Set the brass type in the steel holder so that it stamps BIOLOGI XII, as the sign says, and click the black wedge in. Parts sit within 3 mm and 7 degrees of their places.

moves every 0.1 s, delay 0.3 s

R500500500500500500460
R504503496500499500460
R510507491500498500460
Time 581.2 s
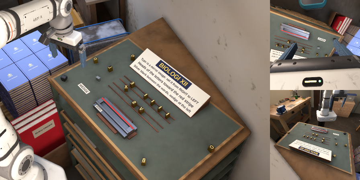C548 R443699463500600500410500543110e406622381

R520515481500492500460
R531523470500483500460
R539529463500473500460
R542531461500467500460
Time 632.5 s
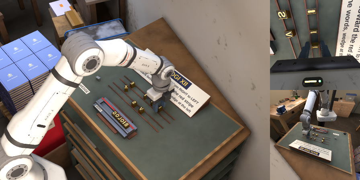C548 R526766464500600500576500565032e465653421

hold
R500499500
R500495500
R498488500
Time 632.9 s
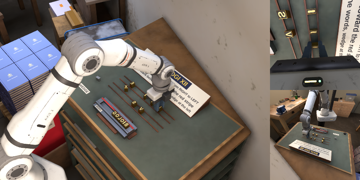C548 R526766464500600500576500565019e465653421

R490475499
R478466497
R461471494
R446484491
R438493490
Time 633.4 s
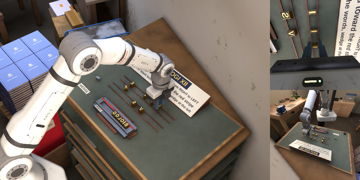C548 R525762464500600500576500565019e463650420

R437495490
R438496490
R441497491
R451501492
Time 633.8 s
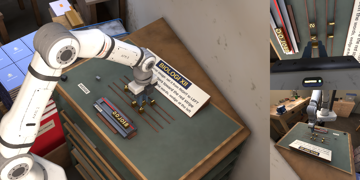C548 R505753461501600500576499565019e448638414

R464505494
R481508497
R493507500
R499505500
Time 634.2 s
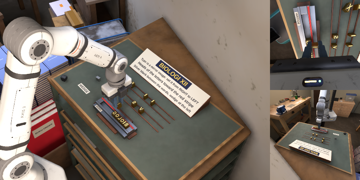C548 R482752457501600500576499565019e435630409

hold
hold
hold
R501502500
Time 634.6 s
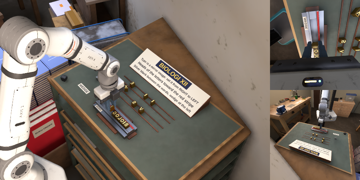C548 R477755456500600500576500565019e433630409

R501506499
R501508499
R501508500
R500508500
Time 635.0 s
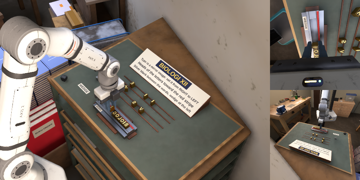C548 R477756456500600500576500565019e433630409

R500508500
R500507499
R501506499
R501504499
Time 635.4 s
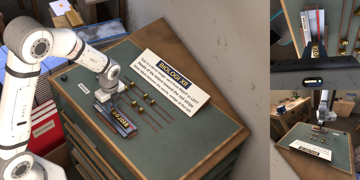C548 R477760456500600500576500565019e435631411

R501503499
hold
hold
R500501499499500500513
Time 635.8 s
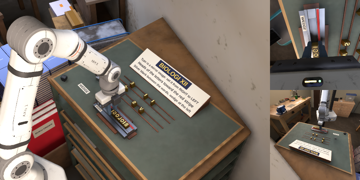C548 R478762456500600500576500565019e437632412

hold
hold
hold
hold
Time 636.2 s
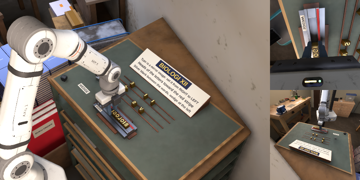C548 R478762456500600500576500565019e437632412

hold
R500499500
R500494500
R499487503500499500500
R495479515501491500500
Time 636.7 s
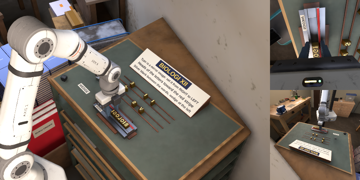C548 R478762455500600500576500565032e437632412

R490477529500481500500
R487484540500467500500
R486495544500457500500
R486501545500452500500
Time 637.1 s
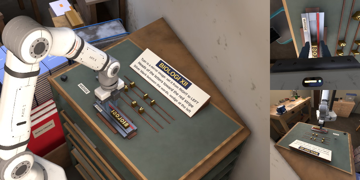C548 R477756459500600500571500571032e434631411

R485501546500451500500
R484501546500451500500
R485502545500451501500
R485502545500451501500
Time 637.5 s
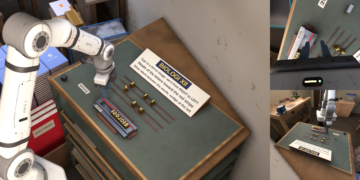C548 R471754477500600500519500598032e432633418

R485502545501453500500
R486506543501459500500
R488511537501469500500
R493513523500482500500
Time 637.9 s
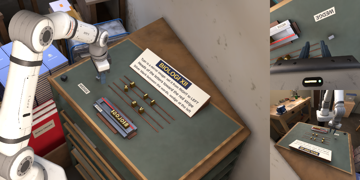C548 R464754495500600499452501588032e432638429

R497511509
hold
R500502499
hold
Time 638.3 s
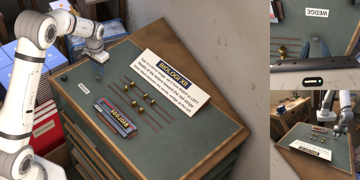C548 R460759508500600499423501564032e431645439

hold
R500504499
R500509499
R500514500
R500515500
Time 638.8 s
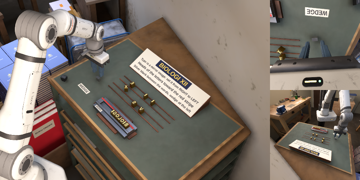C548 R460760508500600500423500564032e431646439

R499512500
R499508500
hold
hold
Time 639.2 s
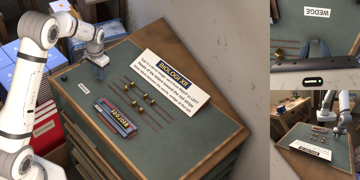C548 R460764508500600500423500564032e432648441

hold
hold
hold
R500500500500499500468
hold
